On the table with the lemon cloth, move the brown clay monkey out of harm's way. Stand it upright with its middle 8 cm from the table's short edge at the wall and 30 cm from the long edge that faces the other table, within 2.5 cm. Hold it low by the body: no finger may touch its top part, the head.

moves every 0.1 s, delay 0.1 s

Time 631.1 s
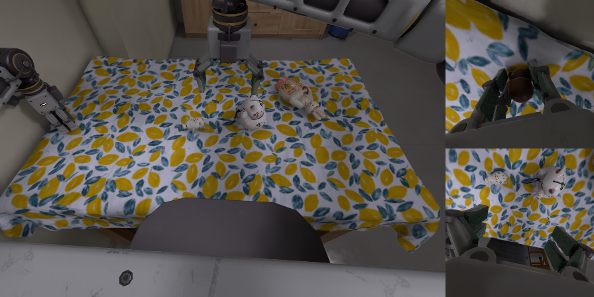C555 R504582353501600499600499494112e596538315 L362638372501600500440501580042e363586271

L500502499
hold
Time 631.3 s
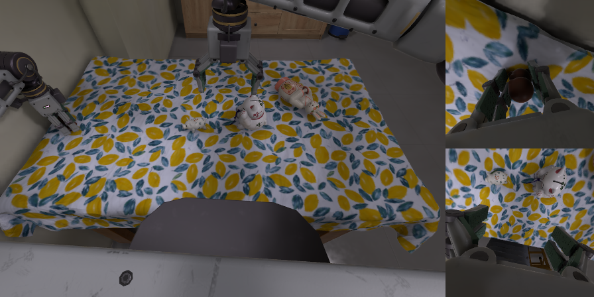C555 R504582353501600500600499494112e596538315 L362639372500600500440500580042e363586271

hold
L501499499500500501528
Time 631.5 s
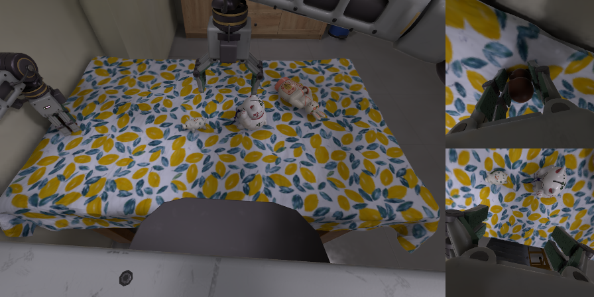C555 R504582353501600500600499494112e596538315 L362639372500600500440500580042e363586271

hold
hold
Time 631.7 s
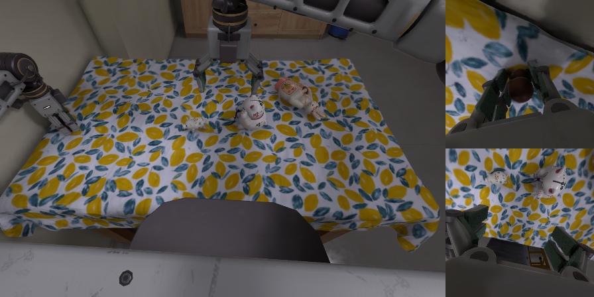C555 R504582353501600500600499494112e596538315 L362640372500600500440500580050e363586271

hold
hold
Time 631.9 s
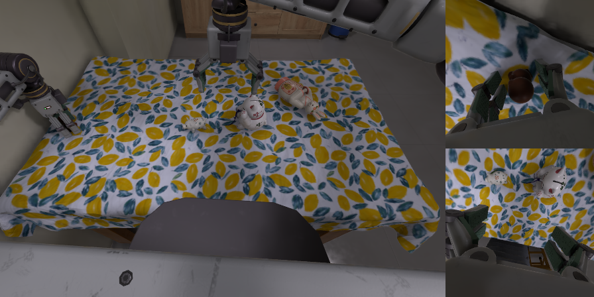C555 R504582353501600499600499494112e596538315 L362640372500600500440500580070e363586271

hold
L500494498
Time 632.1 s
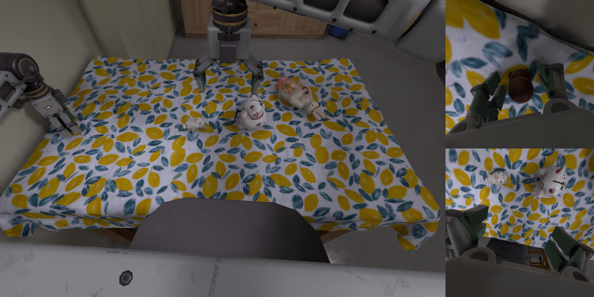C555 R504582353501600499600499494112e596538315 L362640372500600500440500580070e363586271

L500486498
L501475499
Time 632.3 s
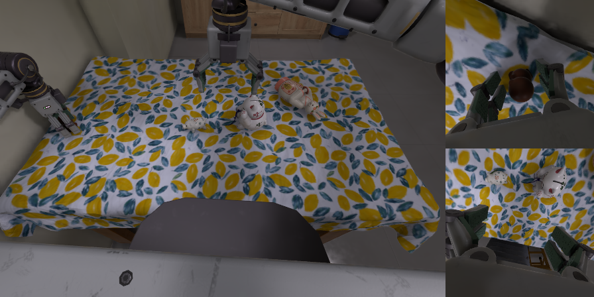C555 R504582353501600499600499494112e596538315 L362637372500600500440500580070e363585271

L502463499
L505455499e501493508
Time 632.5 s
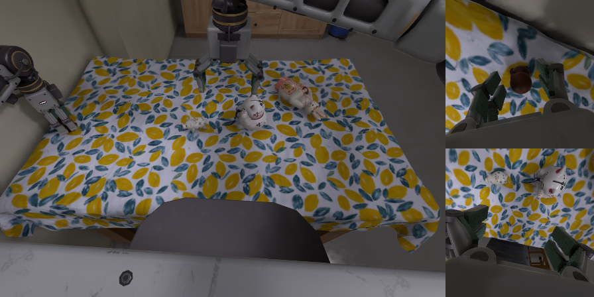C555 R504582353501600499600499494112e596538315 L362630372499600500440500580070e362583271

L512451499
L521456499500500500540e500488510
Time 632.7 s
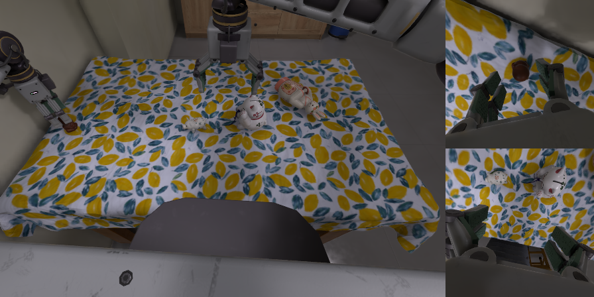C555 R504583353501600500600499494112e596538315 L364621372500600500440500580070e362582273

L529467498500500500540e498485509
L532480498500500500540e500492508
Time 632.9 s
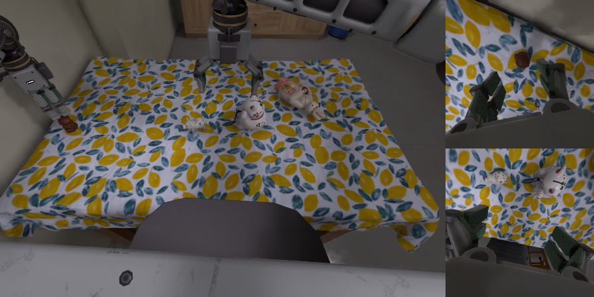C555 R504583353501600499600499494112e596538315 L370613372499600500440499580086e361578274

L528491498e503499508
L519496498e503500507
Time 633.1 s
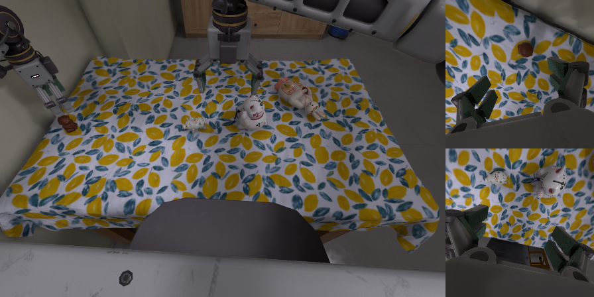C555 R504583353501600499600499494112e596538315 L376611372499600500440499580112e361577275

L509497499500500499500e502499504
Le501500503
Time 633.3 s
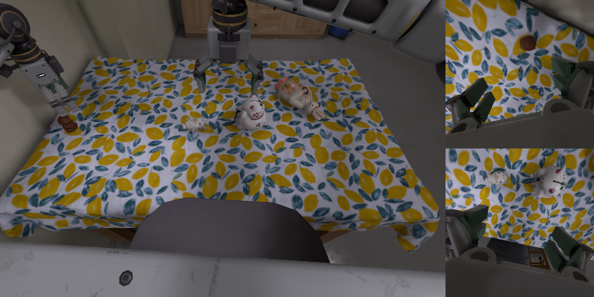C555 R504583353501600499600499494112e596538315 L378611372499600500440499580112e361577275

hold
L501499498
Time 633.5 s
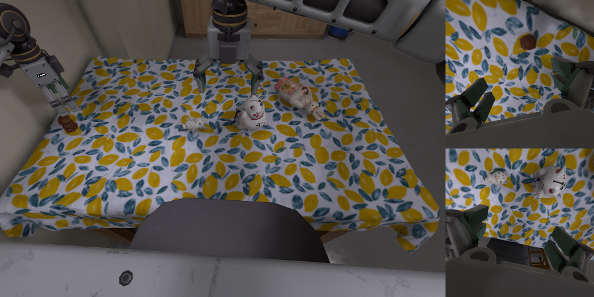C555 R504582353501600499600499494112e596538315 L378611372500600500440500580112e361576275

hold
hold
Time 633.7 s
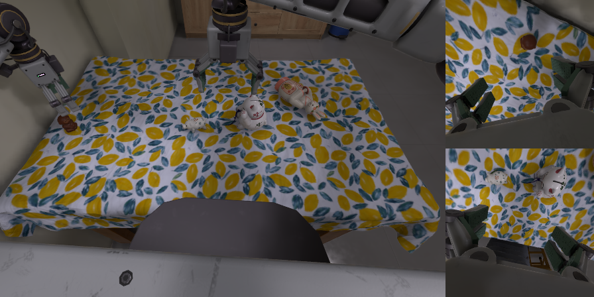C555 R504582353501600499600499494112e596538315 L378611372500600500440500580112e361576275

hold
hold
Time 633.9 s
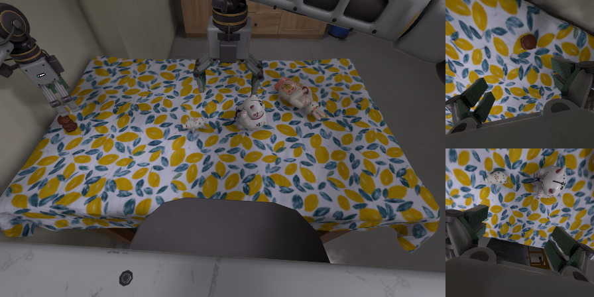C555 R504582353501600500600499494112e596538315 L378611372500600500440500580112e361576275

hold
hold
